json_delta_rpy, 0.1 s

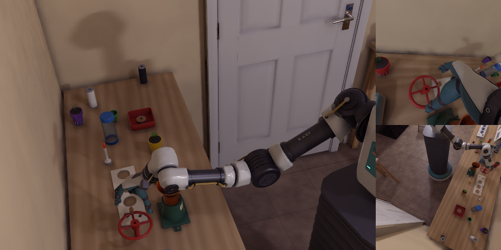R 681 -383 984, 15 14 -98, 69 -72 0, 96, tips 16 -12 123, 24 106 124, 6 106 126, -10 41 66, -22 39 59. Base. Camera 850 554 2097, -29 -71 -64, -91 41 -5

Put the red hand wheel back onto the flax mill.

{"arm": {"position": {"x": 0.8, "y": 1.1, "z": -1.7}, "rotation": {"roll": 0.1, "pitch": -0.2, "yaw": -0.2}, "thumb": {"thumb_x": -0.5, "thumb_y": 5.8, "thumb_z": 1.4}, "index": {"index_x": 0.0, "index_y": -4.3, "index_z": 0.9}, "middle": {"middle_x": 0.0, "middle_y": -3.3, "middle_z": 0.5}}}
